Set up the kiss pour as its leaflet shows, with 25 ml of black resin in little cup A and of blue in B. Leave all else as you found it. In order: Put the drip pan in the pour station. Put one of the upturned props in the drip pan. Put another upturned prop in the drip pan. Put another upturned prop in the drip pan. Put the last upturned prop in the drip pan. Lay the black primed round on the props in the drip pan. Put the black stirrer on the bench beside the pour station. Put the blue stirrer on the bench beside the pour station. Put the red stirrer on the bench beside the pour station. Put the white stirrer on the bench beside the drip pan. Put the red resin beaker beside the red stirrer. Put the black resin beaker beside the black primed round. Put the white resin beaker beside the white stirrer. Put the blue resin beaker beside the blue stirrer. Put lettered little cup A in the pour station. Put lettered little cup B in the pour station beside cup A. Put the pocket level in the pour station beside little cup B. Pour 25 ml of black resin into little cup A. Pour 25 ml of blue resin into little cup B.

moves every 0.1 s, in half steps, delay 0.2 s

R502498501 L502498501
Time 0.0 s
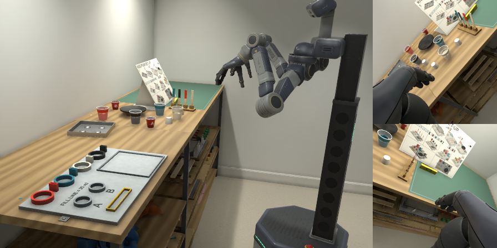C517 R588577763500600500413500550096t515488623i521606624m504606625r487607622l472604602e641574701 L560574666500600500587500450096t515512623i521394624m504394625r487393622l472396602e596585610

hold
L504502499
R504500499 L505508497500498498500
L504514493499496494500
L506520490498496492500e515506492
L507526488498496492500e522508488
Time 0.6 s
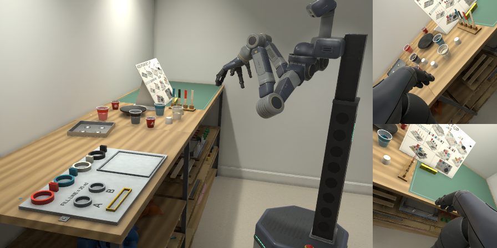C517 R588577763500600500413500550096t515488623i521606624m504606625r487607622l472604602e641574701 L561575665502600500587498451096t515512623i521394624m504394625r487393622l472396602e596586610

L511530485498494490500e526512487
L513536484497494488500e528514489
L515544484497494486500e532516488
L518548481496492484500e536518487
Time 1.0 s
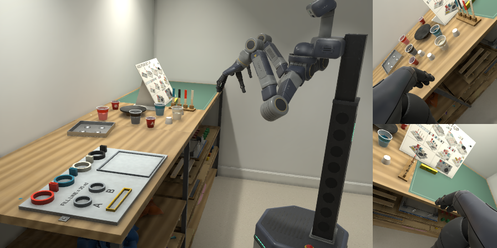C517 R588577763500600500413500550096t515488623i521606624m504606625r487607622l472604602e641574701 L562583662510599498589490455096t515512623i521394624m504394625r487393622l472396602e602589607

L522552480498490482500e540520488
L526556479498492482500e545522489
L530560480499492480500e549524492
L535562483499490478500e552524493
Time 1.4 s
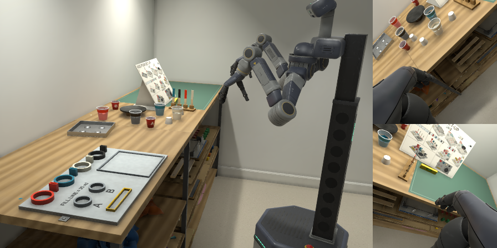C517 R588577763500600500413500550096t515488623i521606624m504606625r487607622l472604602e641574701 L567595657524597497589477461096t515512623i521394624m504394625r487393622l472396602e611593605

L540564488500490477500e555524497
L547566490502492477500e560526500
L552568495504492476500e561528503
L554566503506492476500e562528507
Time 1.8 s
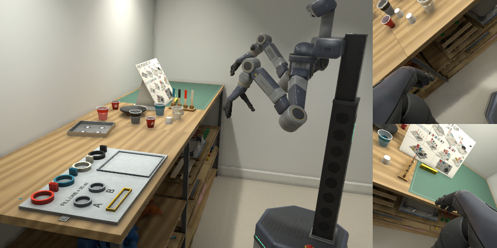C517 R588577763500600500413500550096t515488623i521606624m504606625r487607622l472604602e641574701 L575607654539592500587464466096t515512623i521394624m504394625r487393622l472396602e620597604

L558564510508492475500e561526514
L562560517510492475500e563528519
L565556527511492477500e562528526
L563552538513494478500e559528531
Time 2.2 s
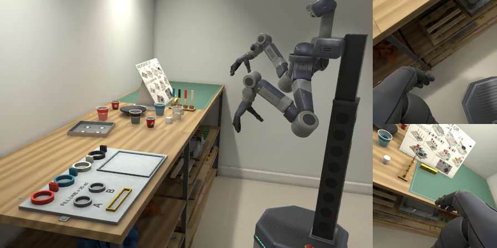C517 R588577763500600500413500550096t515488623i521606624m504606625r487607622l472604602e641574701 L587622656555583507580449469096t515512623i521394624m504394625r487393622l472396602e634604606

L561544547517496479500
L559538555520496481500
L555530565520496483500e547528548
L549520572521498486500e540528554
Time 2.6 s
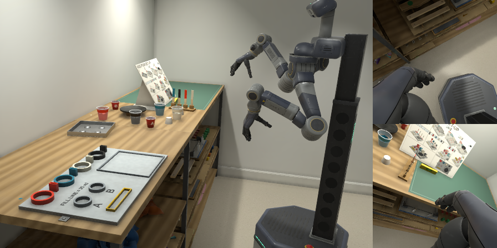C517 R588577763500600500413500550096t515488623i521606624m504606625r487607622l472604602e641574701 L601632665568571519572440466096t515512623i521394624m504394625r487393622l472396602e648610613

L540510579524498488500e533528558
L533500582525498492500e528526561
L524490587526500496500e520526565
L516480589527500500500e511524567
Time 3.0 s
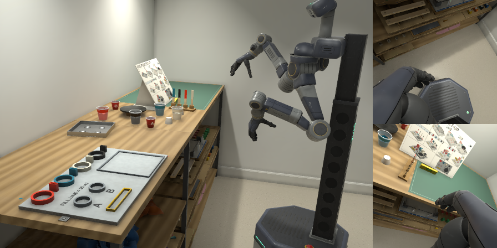C517 R588577763500600500413500550096t515488623i521606624m504606625r487607622l472604602e641574701 L611636682574559532566439456096t515512623i521394624m504394625r487393622l472396602e657616624

L505472587525500502500e502522565
L496466583524502506500e493520564
L489460579523502511500e484518562
L482452575524502513500e477518557
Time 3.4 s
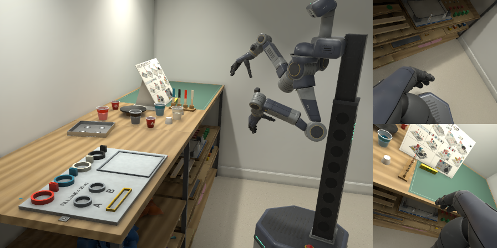C517 R588577763500600500413500550096t515488623i521606624m504606625r487607622l472604602e641574701 L613631701575551542566449445096t515512623i521394624m504394625r487393622l472396602e660621638

L476448568521502517500e470514553
L474446560517502520500e462512547
L469444551516502521500e456510540
L467446543512502524500e451508533
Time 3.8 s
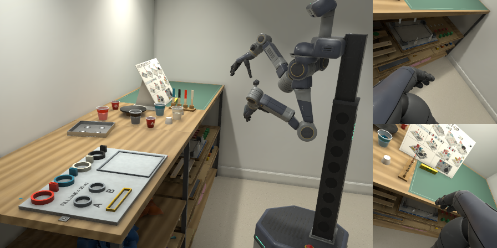C517 R588577763500600500413500550096t515488623i521606624m504606625r487607622l472604602e641574701 L607619719569553550570469436096t515512623i521394624m504394625r487393622l472396602e652626654

L466450535511502526500e446504524
L468452531506502525500e444502514
L466456521502500526500e442498506
L470462514499502527500e442496498
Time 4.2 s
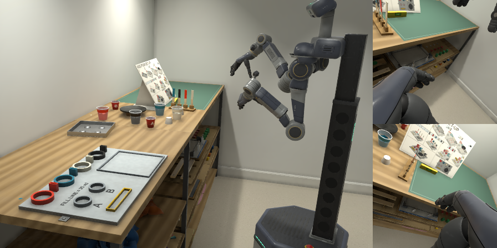C517 R588577763500600500413500550096t515488623i521606624m504606625r487607622l472604602e641574701 L600610726560560553573485433096t515512623i521394624m504394625r487393622l472396602e644627659

L471470507497502528500e442494490
L472476503494500526500e444492481
L472482497492500525500e446490474
R502498501 L475490492488500526500e449486469
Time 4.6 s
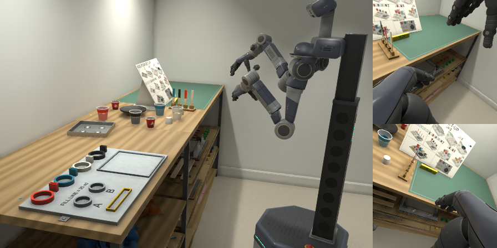C517 R588577763500600500413500550096t515488623i521606624m504606625r487607622l472604602e642574701 L592603729547572551574499433096t515512623i521394624m504394625r487393622l472396602e630626659

L476498487485500524500e454484464
L479504483484500520500e459482459
L480510478482500519500e464480455
L482516476482500517500e468478454
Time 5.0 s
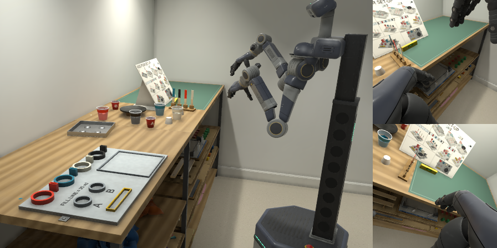C517 R588577763500600500413500550096t515488623i521606624m504606625r487607622l472604602e641574701 L585602726533584543573506432096t515512623i521394624m504394625r487393622l472396602e619623652

L483520473481500513500e473478451
L484522469480498511500e477476450
L487526466480498511500e484476451
L489528466480498509500e488478451
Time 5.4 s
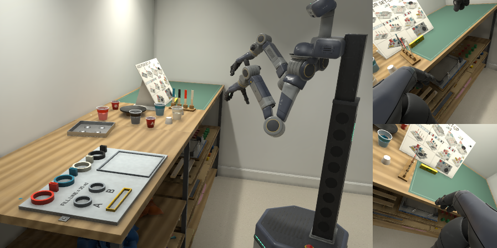C517 R588577763500600500413500550096t515488623i521606624m504606625r487607622l472604602e641574701 L580607719522593529573504432096t515512623i521394624m504394625r487393622l472396602e611617639

L491528465479498507500e491476455
L495528462481498505500e495476456
L497528462483498504500e498478457
L497526464483500504500e499480461
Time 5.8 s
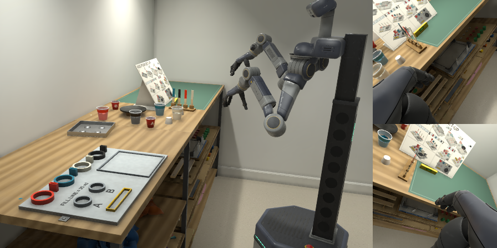C517 R588577763500600500413500550096t515488623i521606624m504606625r487607622l472604602e641574701 L577613711517597516574499432096t515512623i521394624m504394625r487393622l472396602e610614631

L500526465484500502500e500480467
L502524467486498501500e502480468
L503522470488498501500e503482472
L504518474488498501500e504484476
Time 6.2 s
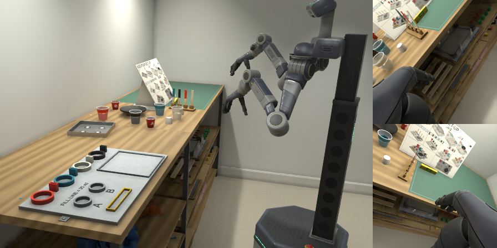C517 R588577763500600500413500550096t515488623i521606624m504606625r487607622l472604602e641574701 L576620702514599503575491434096t515512623i521394624m504394625r487393622l472396602e611608621

L504516476489498499500e503486481
L503512481491498498500e504492483
L502510485494500500500e503492487
L503508489496500501500e503494489
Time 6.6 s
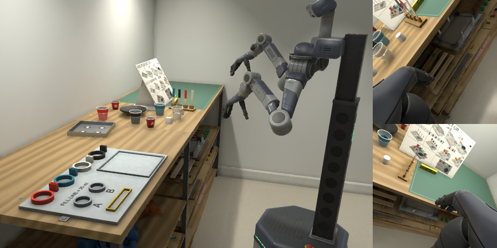C517 R588577763500600500413500550096t515488623i521606624m504606625r487607622l472604602e641574701 L576624696515599496576486436096t515512623i521394624m504394625r487393622l472396602e612605616

L504504493e505496495
L503500497498500500500
hold
hold
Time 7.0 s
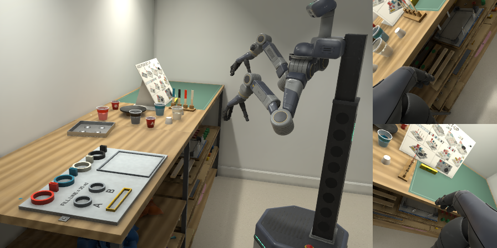C517 R588577763500600500413500550096t515488623i521606624m504606625r487607622l472604602e641574701 L577625694515599494576485436096t515512623i521394624m504394625r487393622l472396602e612604614

hold
hold
L504498501
L507496502
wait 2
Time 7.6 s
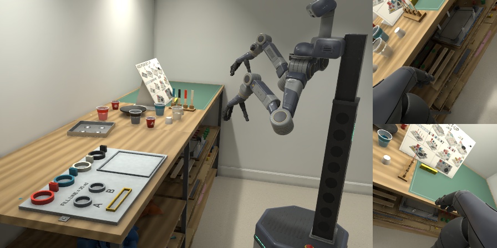C517 R588577763500600500413500550096t515488623i521606624m504606625r487607622l472604602e641574701 L577625694515599494576484436096t515512623i521394624m504394625r487393622l472396602e612604614

hold
R502498501
R499494504501500504500
R495484512502500508500e491504513
R490476519502502510500e483506523
R486468526503502514500e477508531
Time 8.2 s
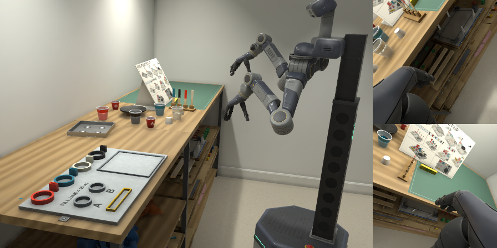C517 R588577763499600500413499550096t515488623i521606624m504606625r487607622l472604602e641574701 L577625694515599494576484436096t515512623i521394624m504394625r487393622l472396602e612604615

R481460532504500517500e474510535
R480452536507500519500e470510547
R479446538509500520500e470514553
R480442542512500522500e468516564
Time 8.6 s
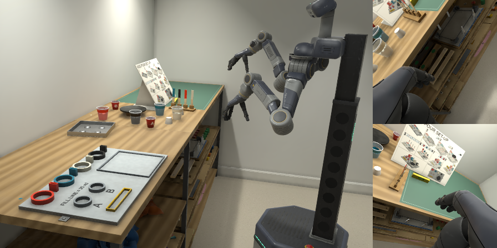C517 R583568769488599504414487550096t515488623i521606624m504606625r487607622l472604602e635576711 L577625694515599494576484436096t515512623i521394624m504394625r487393622l472396602e612604615

R480438544514498523500e468516572
R482438542516496523500e472516579
R483440541517494520500e477518588
R487446538518492516500e482518595
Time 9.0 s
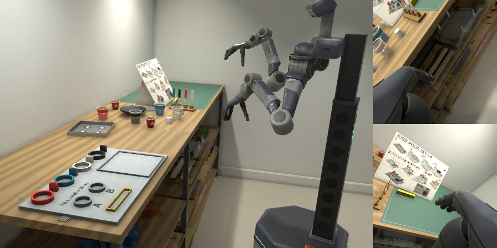C517 R577555779472595513417469547096t515488623i521606624m504606625r487607622l472604602e628579726 L577625694515599494576484436096t515512623i521394624m504394625r487393622l472396602e612605615

R490454535520492514500e489518597
R492464533521490509500e497520604
R491478529521488503500e505518610
R493494529520486497500e515518610
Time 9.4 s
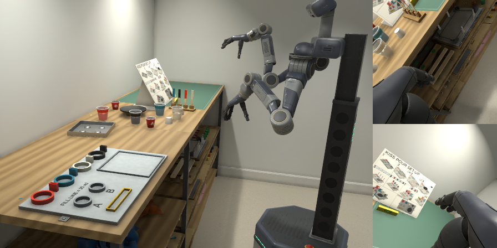C517 R573544787461588525419454536096t515488623i521606624m504606625r487607622l472604602e625583748 L577625694515599494576484436096t515512623i521394624m504394625r487393622l472396602e612604615

R497510528516486492500e525518607
R499526527515486486500e534516605
R503544528512486481500e543516598
R510558531507488478500e552516592 L502500500
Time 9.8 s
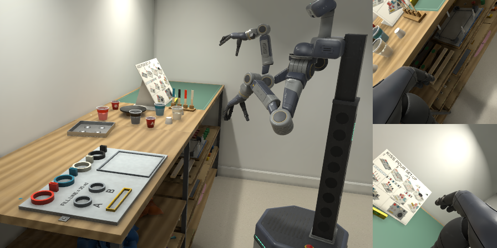C517 R571544794462586534414453521096t515488623i521606624m504606625r487607622l472604602e630586771 L577625694515599494576484436096t515512623i521394624m504394625r487393622l472396602e612605615

R516568533502490477500e559514586
R523578533500490473500e563514579
R529584532497490470500e565512570
R536586530492492469500e565510562
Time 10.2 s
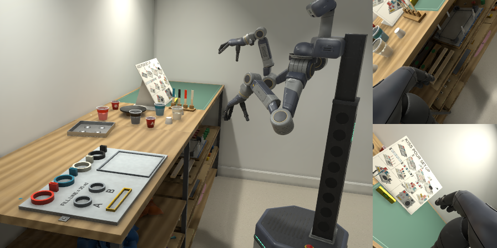C517 R574558801474590536406469511096t515488623i521606624m504606625r487607622l472604602e643590791 L577625694515599494576484436096t515512623i521394624m504394625r487393622l472396602e613604614

R542586529489496472500e564510552
R546582526487498472500e565508546
R548576521485498475500e561506536
R549570517486498477500e554506528
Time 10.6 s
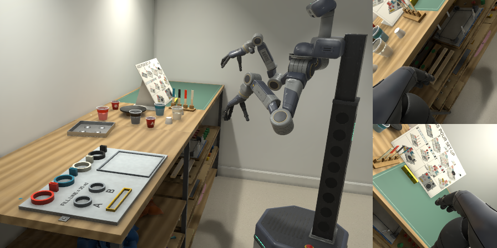C517 R581575806492595531401489508096t515488623i521606624m504606625r487607622l472604602e654592800 L577625694515599494576484436096t515512623i521394624m504394625r487393622l472396602e612605615

R546562511486500479500e549506523
R541552508487500483500e542502518
R537542507488500484500e534502514
R530532505489500488500e527502510
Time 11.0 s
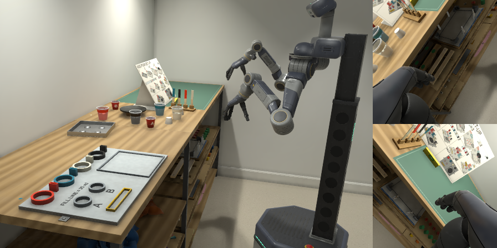C517 R592591810509597521401508507096t515488623i521606624m504606625r487607622l472604602e666593807 L577625694515599493576484436096t515512623i521394624m504394625r487393622l472396602e612605615

R521522503492502492500e518502506
R513512501e511500503
R506504500500500498500
hold
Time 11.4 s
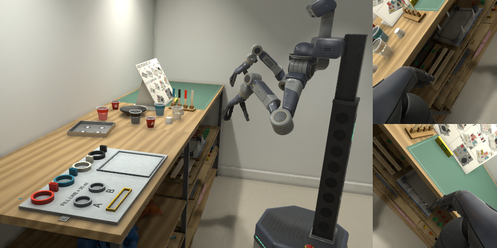C517 R598599811518597513402518506096t515488623i521606624m504606625r487607622l472604602e673594809 L577625694515599493576484436096t515512623i521394624m504394625r487393622l472396602e612605615

R501498498
hold
hold
hold
